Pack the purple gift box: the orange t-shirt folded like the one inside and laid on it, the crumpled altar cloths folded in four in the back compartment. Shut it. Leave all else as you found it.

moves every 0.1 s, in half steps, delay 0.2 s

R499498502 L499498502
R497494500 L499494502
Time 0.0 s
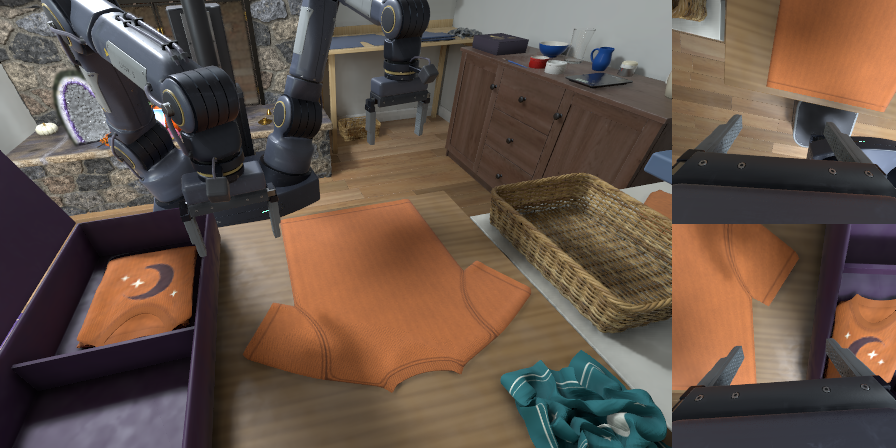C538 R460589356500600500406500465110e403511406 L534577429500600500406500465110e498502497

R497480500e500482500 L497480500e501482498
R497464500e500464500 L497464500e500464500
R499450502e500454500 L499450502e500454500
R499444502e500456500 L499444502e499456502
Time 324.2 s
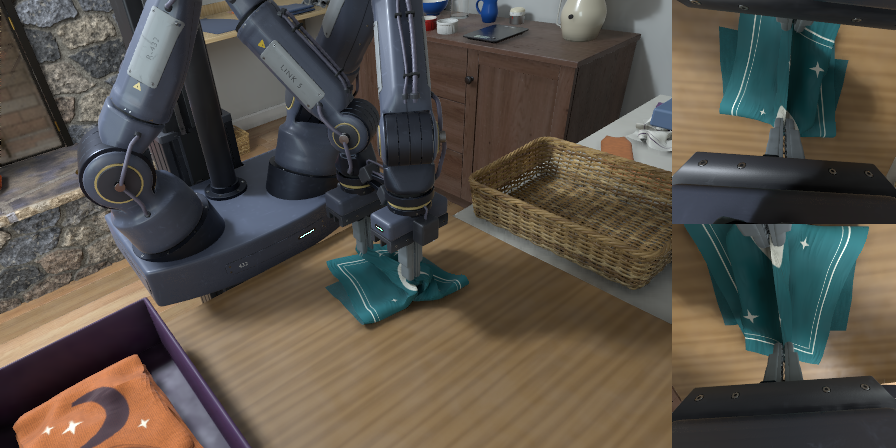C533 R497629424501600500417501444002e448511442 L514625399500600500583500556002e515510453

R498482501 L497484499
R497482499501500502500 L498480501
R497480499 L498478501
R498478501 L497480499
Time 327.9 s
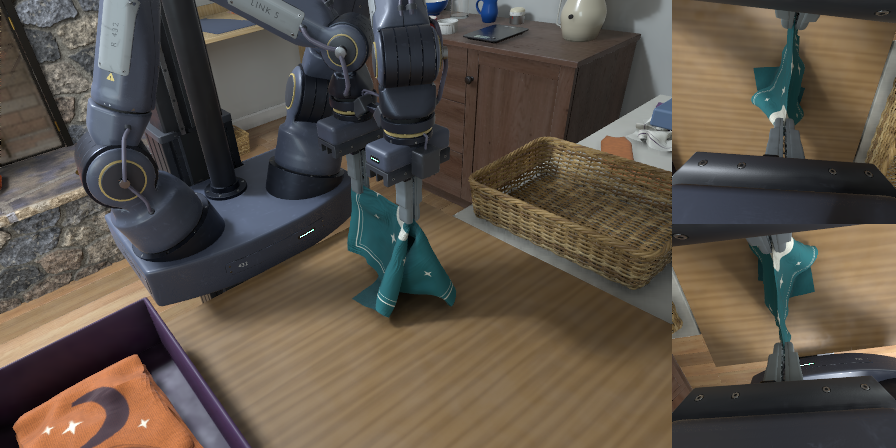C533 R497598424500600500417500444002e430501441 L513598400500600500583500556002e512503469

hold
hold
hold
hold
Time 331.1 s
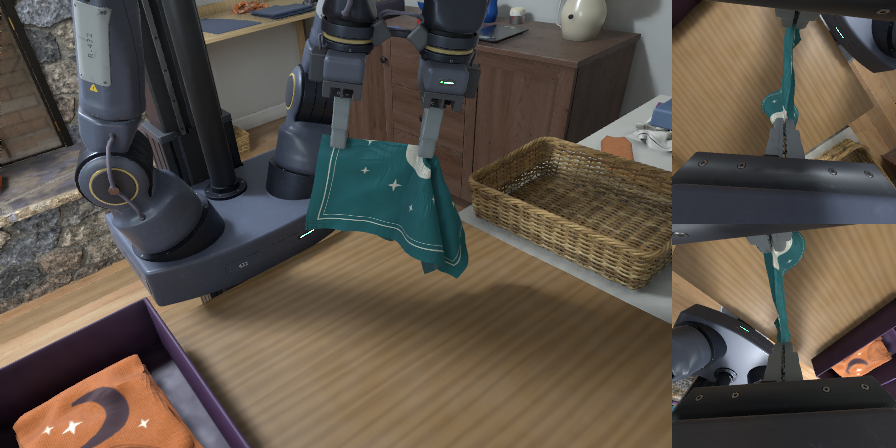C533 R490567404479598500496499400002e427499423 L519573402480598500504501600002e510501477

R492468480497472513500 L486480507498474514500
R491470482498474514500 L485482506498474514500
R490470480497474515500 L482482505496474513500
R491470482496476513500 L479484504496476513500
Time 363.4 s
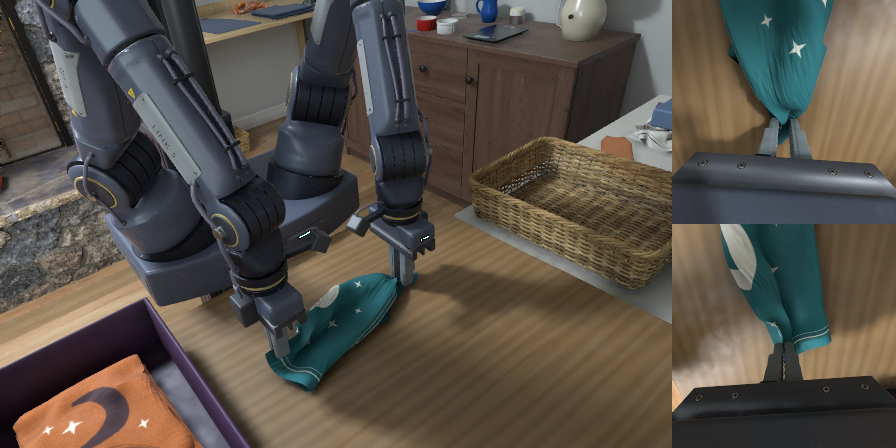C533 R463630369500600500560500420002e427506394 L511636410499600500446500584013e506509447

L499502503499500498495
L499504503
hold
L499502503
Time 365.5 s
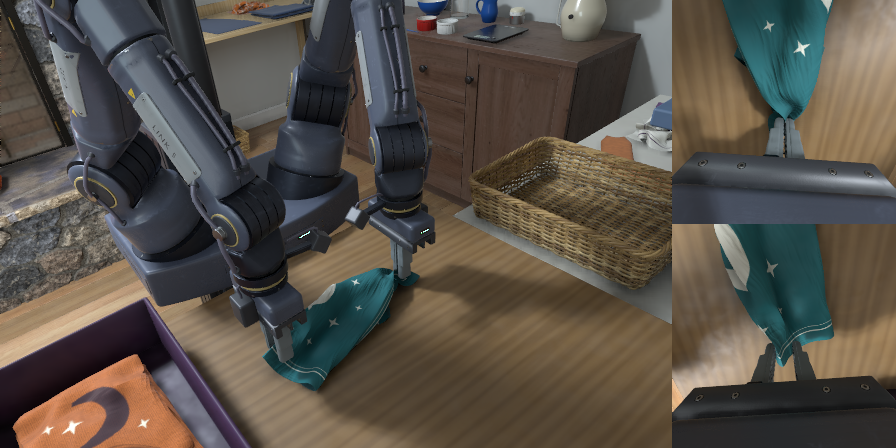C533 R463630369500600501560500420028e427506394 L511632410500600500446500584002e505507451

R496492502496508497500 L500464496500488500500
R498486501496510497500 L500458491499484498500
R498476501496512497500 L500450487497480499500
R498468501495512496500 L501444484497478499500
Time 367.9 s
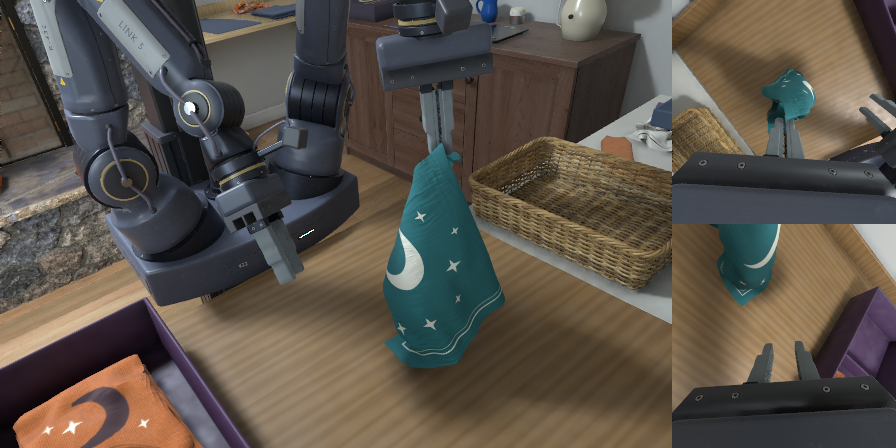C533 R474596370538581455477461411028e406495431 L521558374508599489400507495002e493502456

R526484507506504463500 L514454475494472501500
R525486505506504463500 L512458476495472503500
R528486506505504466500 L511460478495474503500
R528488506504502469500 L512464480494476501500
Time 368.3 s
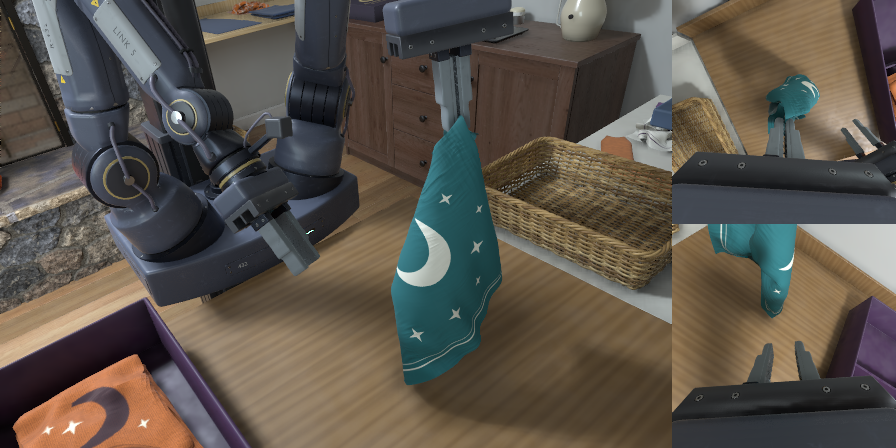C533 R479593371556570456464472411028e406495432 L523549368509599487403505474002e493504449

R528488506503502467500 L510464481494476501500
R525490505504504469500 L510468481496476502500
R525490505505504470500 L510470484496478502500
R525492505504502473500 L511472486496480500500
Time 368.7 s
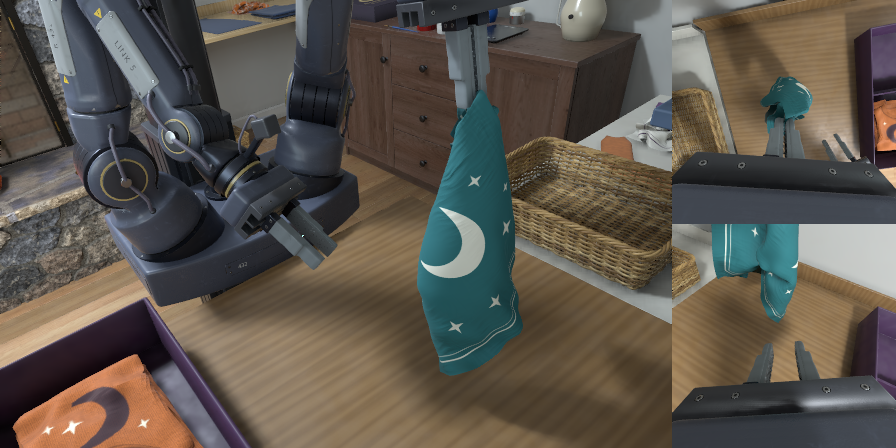C533 R485591372570557456457484411028e411495431 L526542364510598485409503458002e494508443

R525492505502502474500 L509474486496482500500
R523492506503502476500 L509476486496482502500
R521494505502502478500 L508480489496484502500
R518494504503502480500 L505484493496486502500
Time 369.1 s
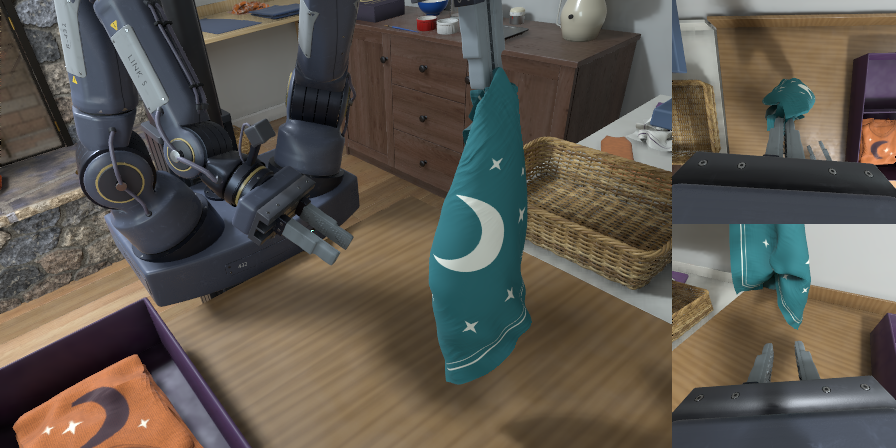C533 R491590373578544456453495412028e419497429 L528537360512598484416501446002e496514435

R511496503 L504490498
L500494500
hold
hold
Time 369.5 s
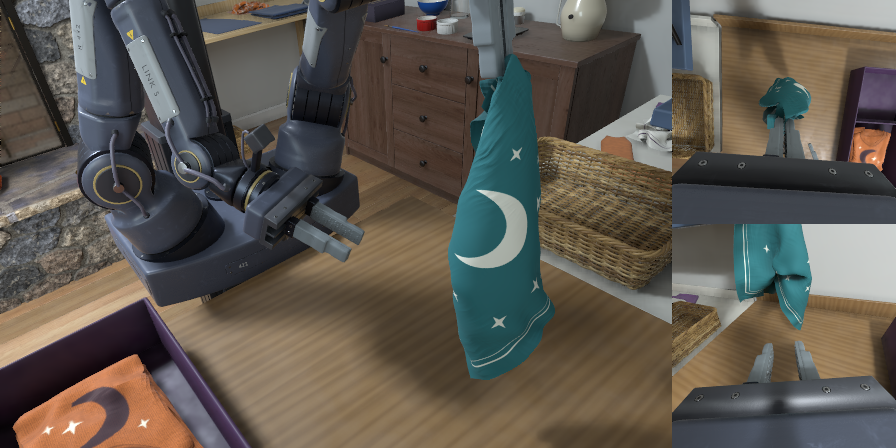C533 R493589373581538456452500412028e423498428 L529534359512598483420500440002e499518431

hold
hold
hold
hold
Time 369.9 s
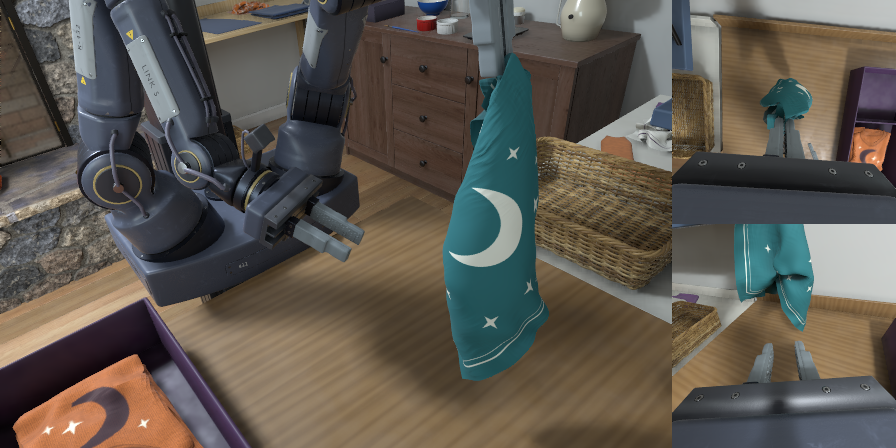C533 R493589373581538456452500412028e423498428 L529534359512598483420500441002e499518431

hold
hold
hold
hold
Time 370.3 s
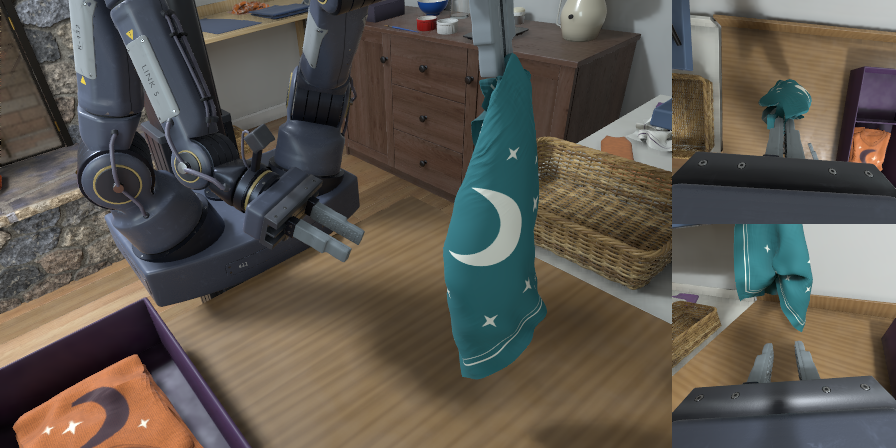C533 R493589373581538456452500412028e423498428 L529534359512598483420500441002e499518431

hold
hold
hold
hold
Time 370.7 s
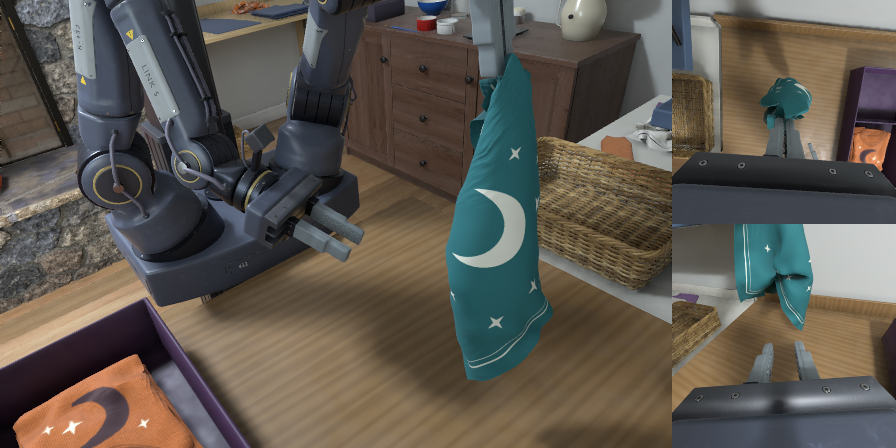C533 R493589373581538456452500412028e423498428 L529534359512598483420500441002e499518431

hold
hold
hold
hold
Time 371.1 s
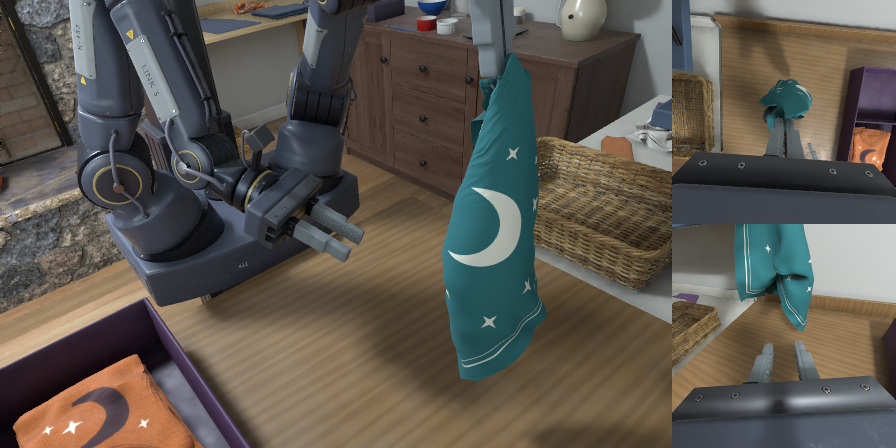C533 R493589373581538456452500412028e423498428 L529534359512598483420500441002e499518431

hold
hold
hold
hold
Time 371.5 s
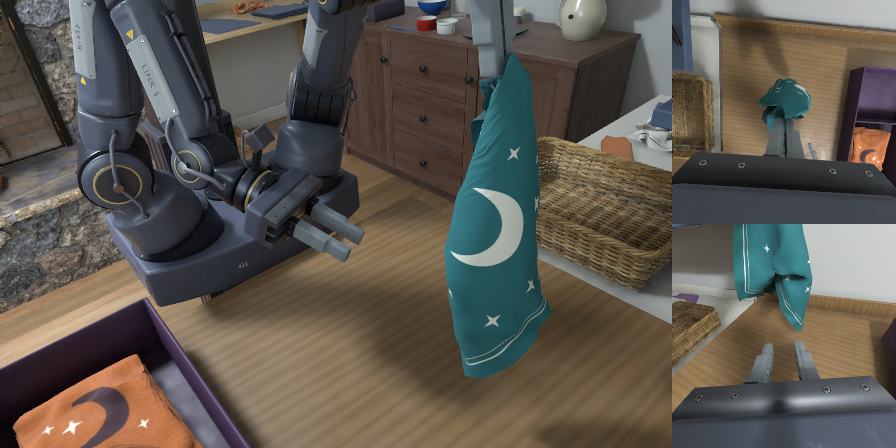C533 R493589373581538456452500412028e423498428 L529534359512598483420500441002e499518431

hold
hold
hold
R501500502499500498500 L499500503497492499500
R504500503498502496500 L499502503496486502500
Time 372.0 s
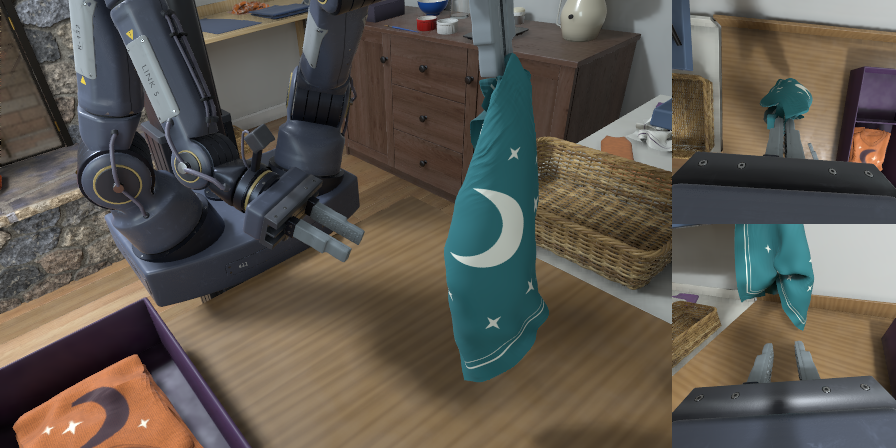C533 R493589373581538456452500412028e423498428 L529534359512598483420500441002e499518431

R505500504498502496500 L497500504495482503500
R505500504498502496500 L499502503495480503500
R506502503496504497500 L496502502495478503500
R506502503495504496500 L498502501493474504500
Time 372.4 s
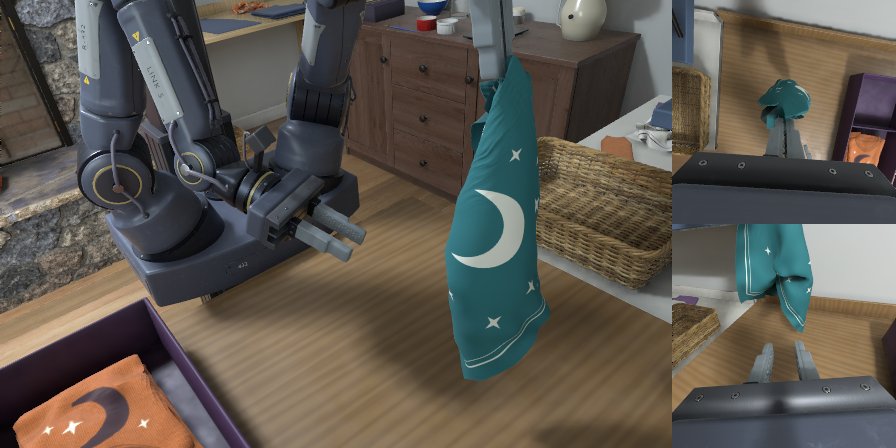C533 R494589373582536455452500412028e427499429 L529535359512598482426497433002e497515434

R507502505497504495500 L499500503493474504500
R507502505497504495500 L499502503493472504500
R509502504497504495500 L499504503491472505500
R509502504497506495500 L499504503491468505500
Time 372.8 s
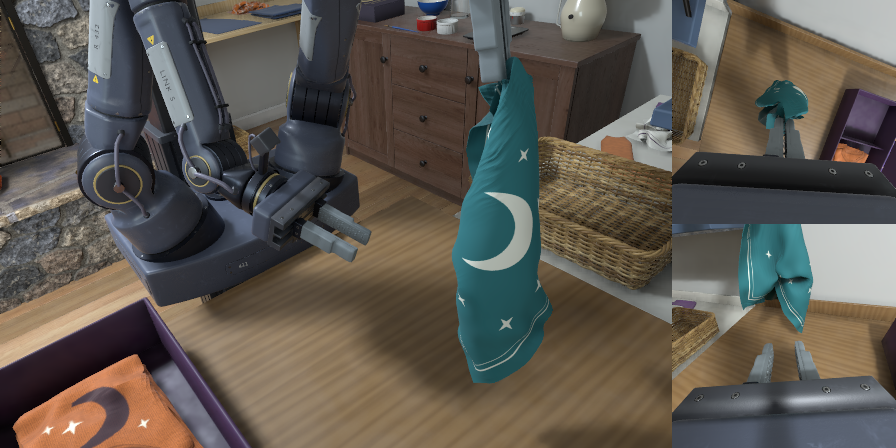C533 R496590374581532452449500414028e432501433 L529536359513597480439492421002e495513437

R509502504497506495500 L496502502491470505500
R509502504495504496500 L496502502491468505500
R509502504495504496500 L499502503491468505500
R507502505497504495500e529520526 L498504501493468504500
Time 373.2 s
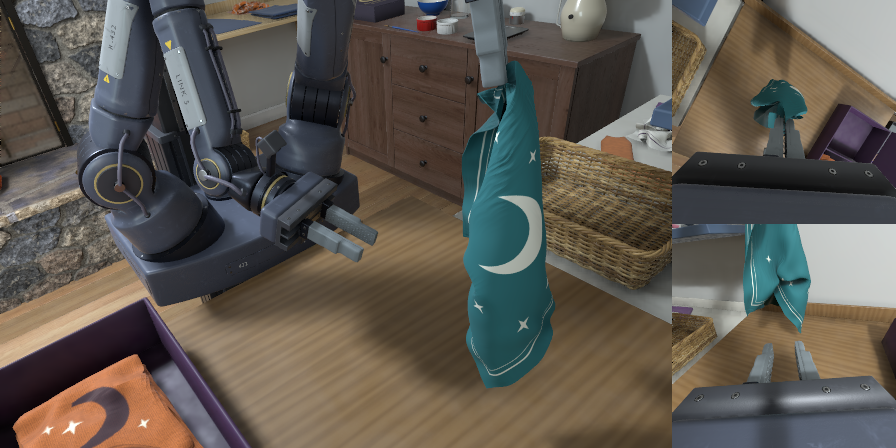C533 R498591374581528448446500416028e438504437 L529537359515596477459485410002e493510440

R507502505497504495500e528520524 L498504501493470504500
R509502504495504496500e524518521 L496502502491470505500
R509502504497506495500e520518517 L497502504492470506500
R509502504497506495500 L499502503492470506500
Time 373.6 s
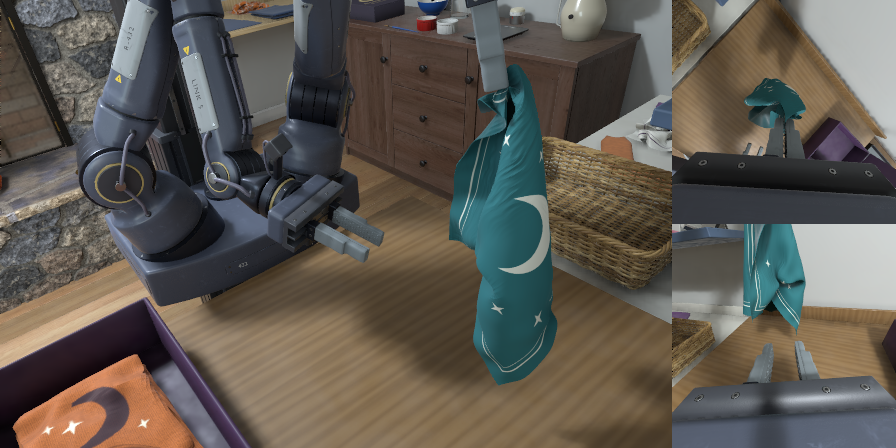C533 R500592375580524445443499418028e443508442 L529538359517595475481479404002e491508442

R506502503497504495500 L498504501493472504500
R506502503496504497500 L498502501493476504500
R506502503498504496500 L498502501495476503500
R507502505498502496500 L499502503495478503500
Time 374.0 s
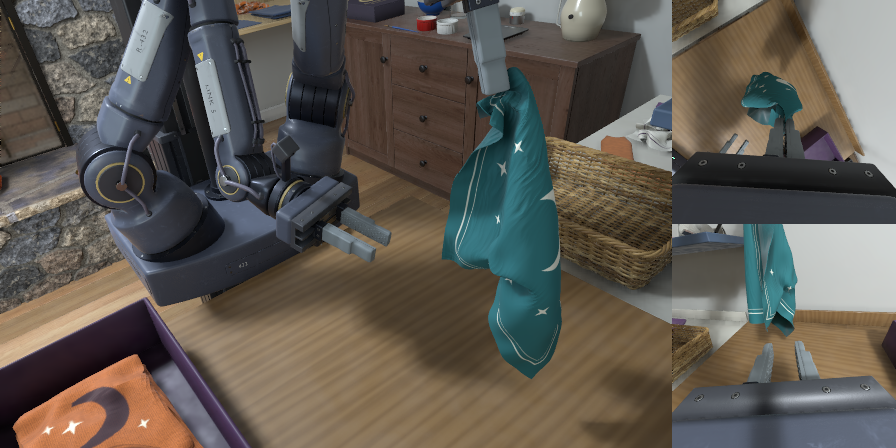C533 R502593376579520442441500420028e447511445 L529539359519595474502473404002e489507444

R504500503498502496500 L496502502495482503500
R502500504496502497500 L499500503496484502500
R502500504 L498498501498490501500
hold
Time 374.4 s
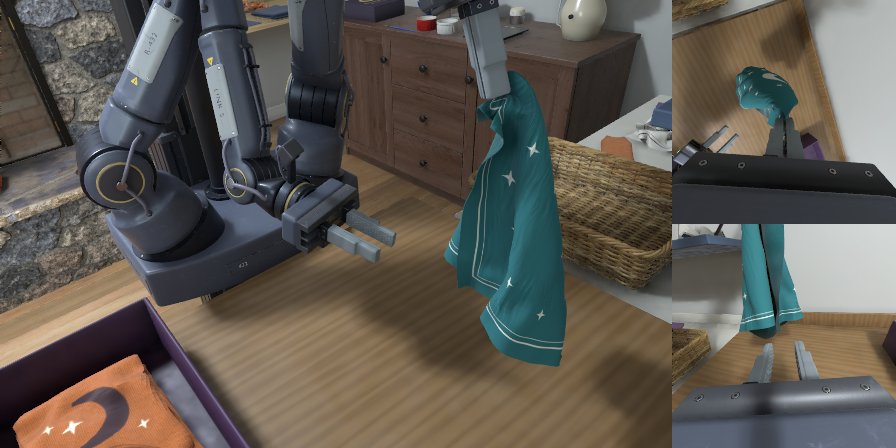C533 R503593376578518440439500421028e449514447 L529539359520594473517470406002e488506444

hold
hold
hold
hold
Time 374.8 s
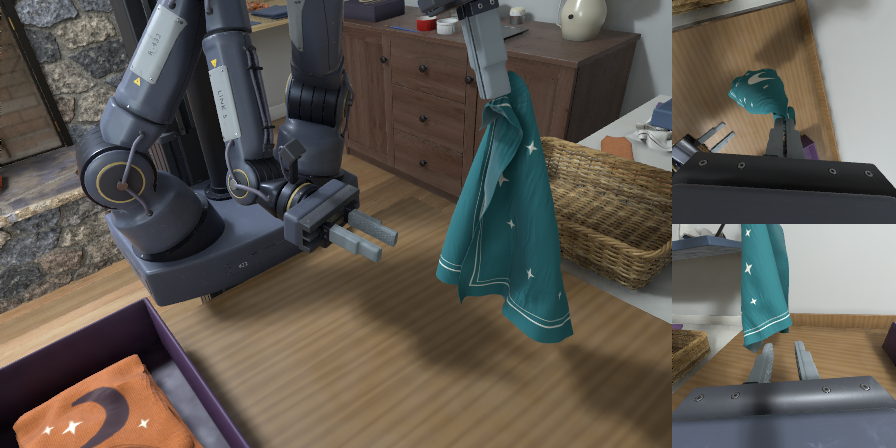C533 R504593376578517439439499421028e450514448 L529539359521594473519469407002e488507444

hold
hold
hold
hold
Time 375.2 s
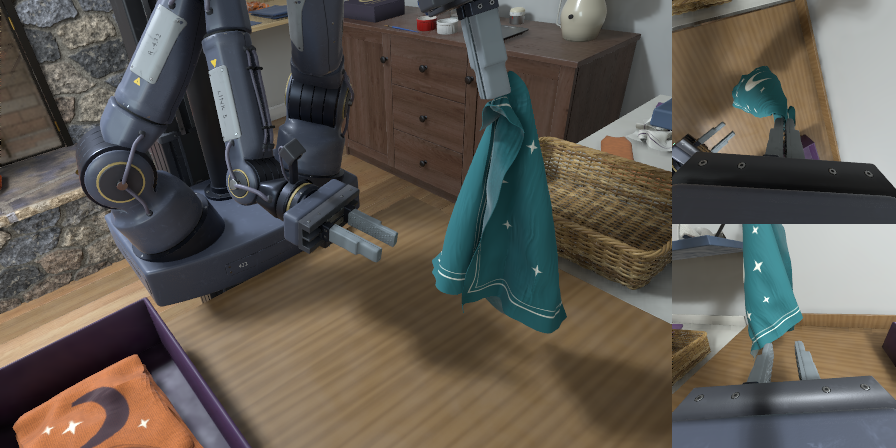C533 R504593376578517439439499421028e450514448 L529539359521594473519469407002e488507444

hold
hold
hold
hold
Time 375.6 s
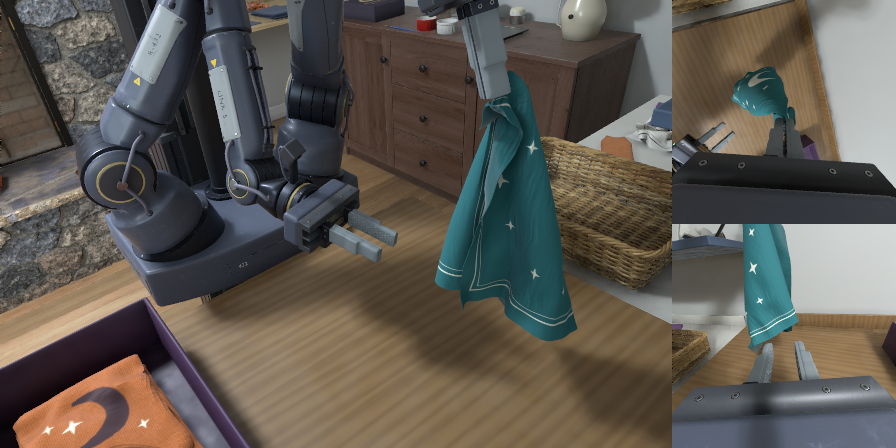C533 R504593376578517439439499421028e450514448 L529539359521594473519469407002e488507444

hold
hold
hold
hold
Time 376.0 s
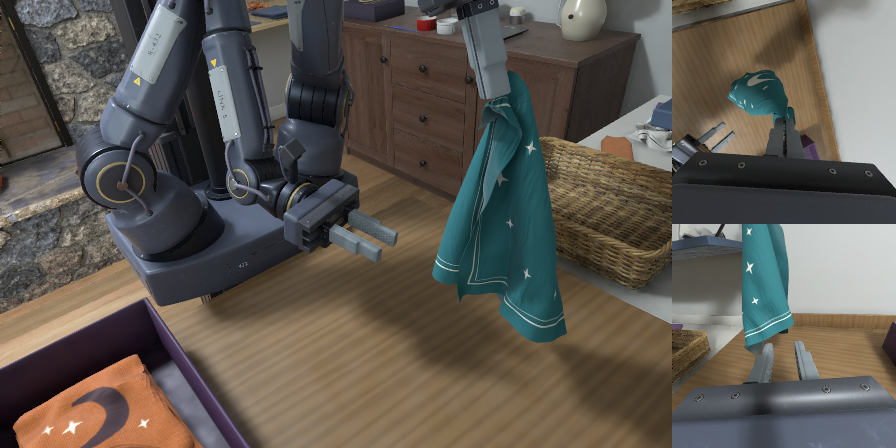C533 R504593376578517439439499421028e450514448 L529539359521594473519469407002e488507444

hold
hold
hold
hold
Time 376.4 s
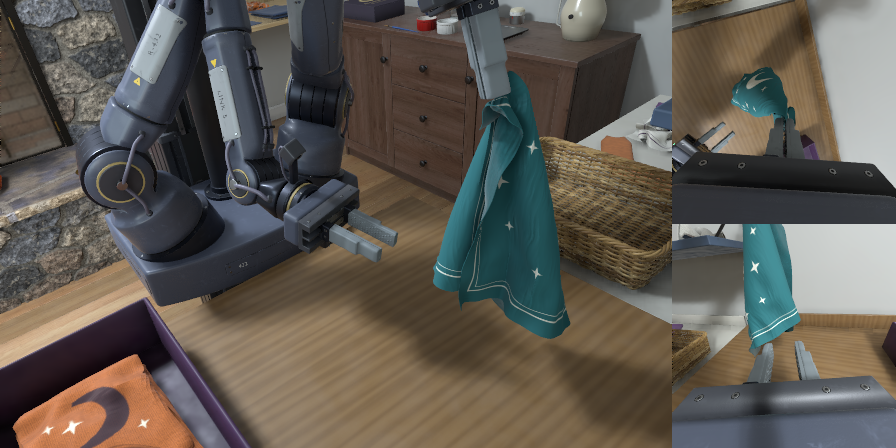C533 R504593376578517439439499421028e450514448 L529539359521594473519469407002e488507444

hold
hold
hold
hold
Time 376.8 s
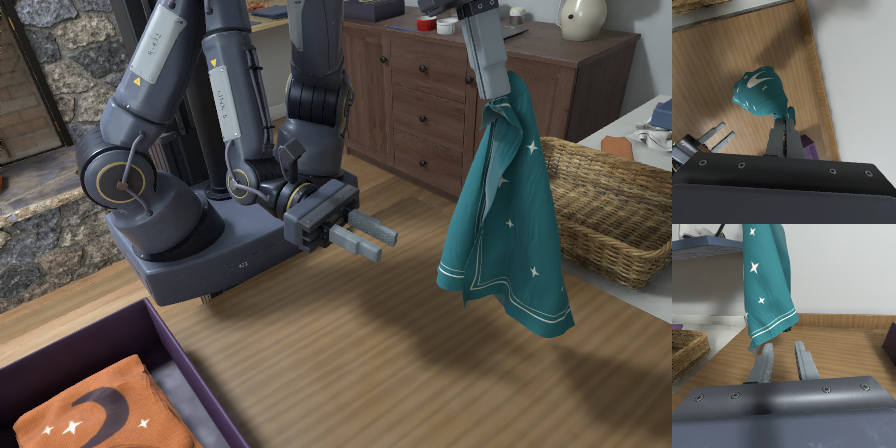C533 R504593376578517439439499421028e450514448 L529539359521594473519469407002e488507444

hold
hold
hold
hold
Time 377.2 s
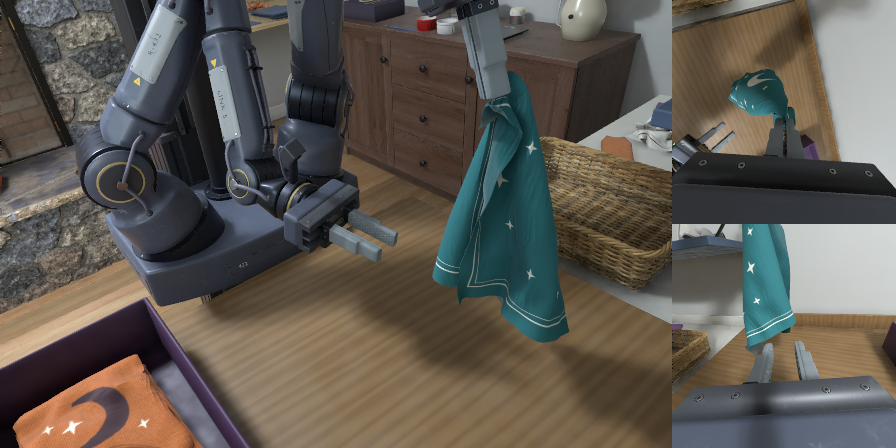C533 R504593376578517439439499421028e450514448 L529539359521594473519469407002e488507444

hold
hold
hold
hold
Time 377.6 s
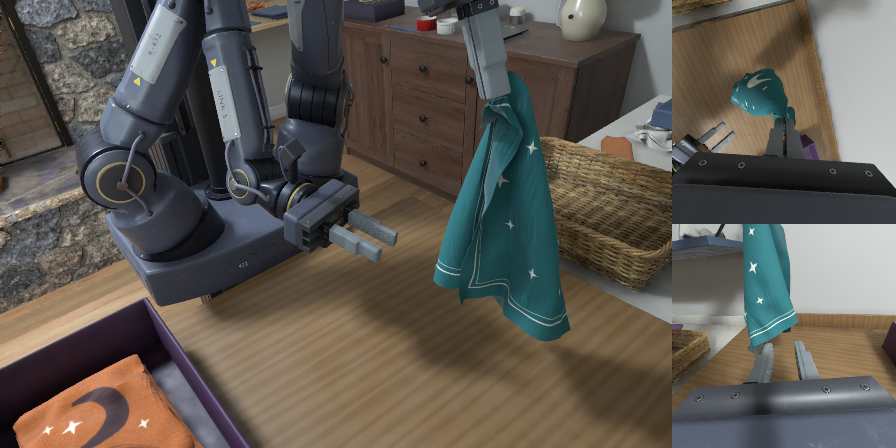C533 R504593376578517439439499421028e450514448 L529539359521594473519469407002e488507444

hold
hold
hold
hold
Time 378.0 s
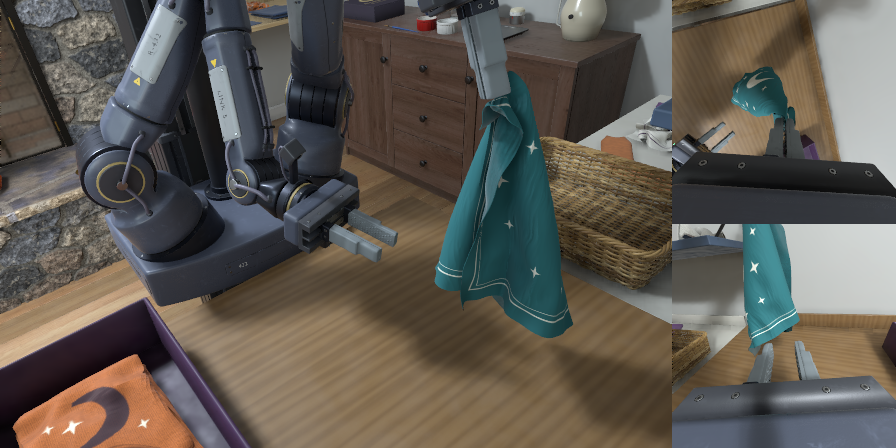C533 R504593376578517439439499421028e450514448 L529539359521594473519469407002e488507444

hold
hold
hold
hold
hold
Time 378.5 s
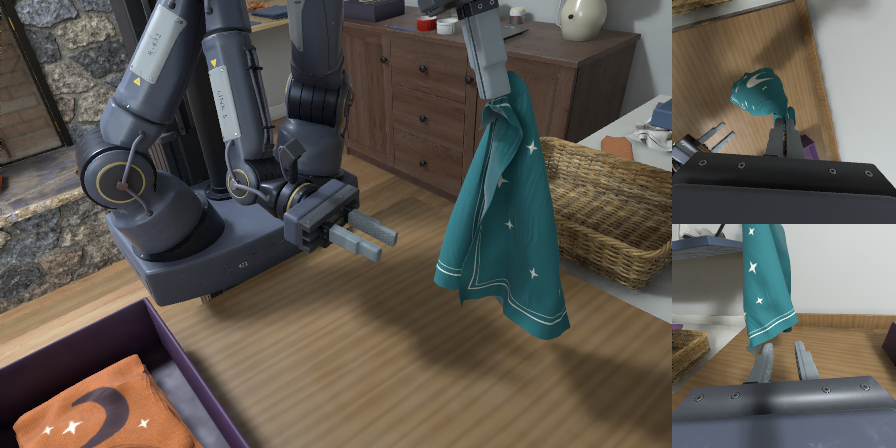C533 R504593376578517439439499421028e450514448 L529539359521594473519469407002e488507444

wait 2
R497498499
R501500493499494498500
R503502485501488497500
R504506478501484497500
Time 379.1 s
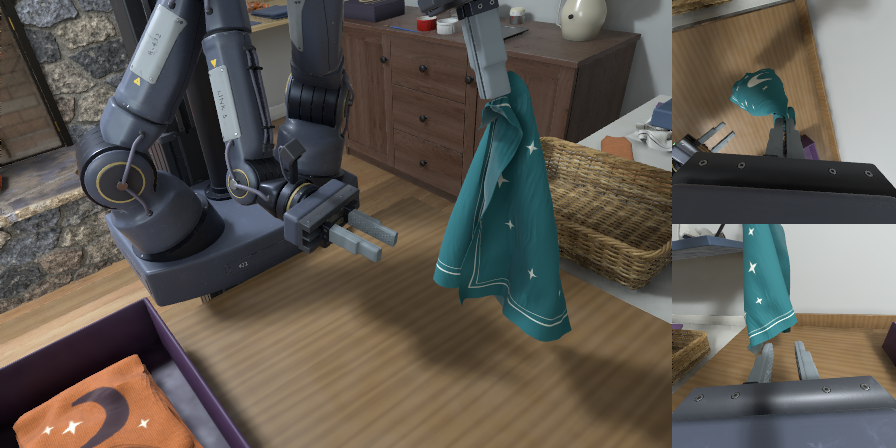C533 R504593376578517440439499421028e450514446 L529539359521594473519469407002e488507444

R505506475499480498500
R506506472498478496500
R506506468498476496500
R508508467498474496500
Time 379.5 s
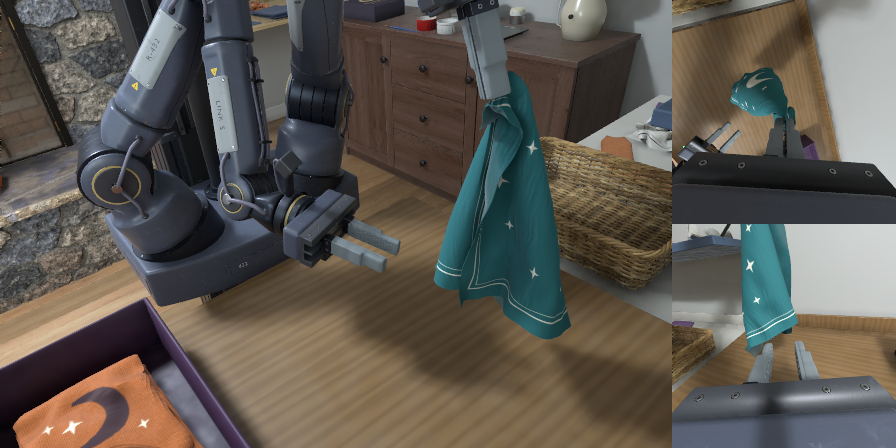C533 R505594371585516450449500414028e455515433 L529539359521594473519469407002e488507444

R508508467498474496500
R508508467501474497500e521526431
R506508468501474497500 Le494500497
R506506472499476498500
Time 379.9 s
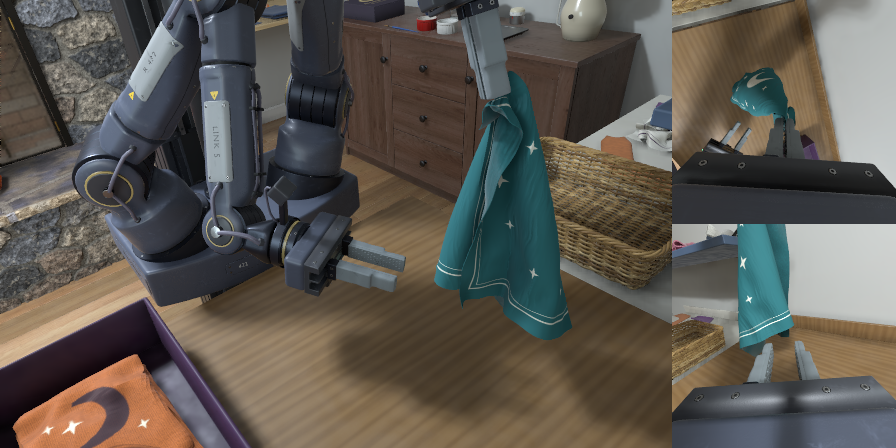C533 R507596364593513466466501406028e459520418 L529539359521594473519469407002e488506444

R505506475498478496500
R506504477498480496500
R503504480499486498500
R502502490500492500500
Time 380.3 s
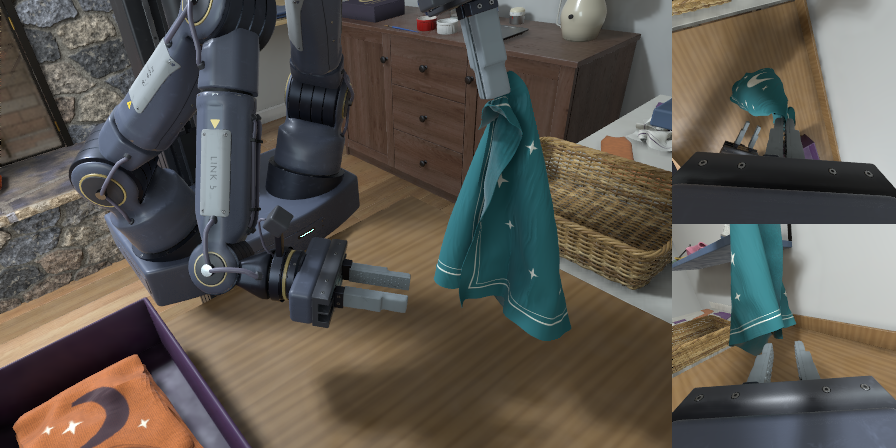C533 R508598358598511482482501402028e461525406 L529539359521594473519469407002e487506444

hold
hold
hold
hold
